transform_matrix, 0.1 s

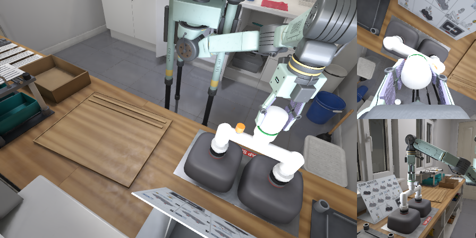R 670 325 312, 0 0 -100, 29 -96 0, 56. Base. Camera 1087 167 659, -68 -15 -72, -29 95 7
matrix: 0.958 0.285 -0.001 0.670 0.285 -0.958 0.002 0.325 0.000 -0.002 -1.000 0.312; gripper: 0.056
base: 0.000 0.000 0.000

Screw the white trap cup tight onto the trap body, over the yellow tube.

matrix: 0.959 0.285 -0.001 0.670 0.285 -0.959 0.002 0.325 0.000 -0.002 -1.000 0.312; gripper: 0.071
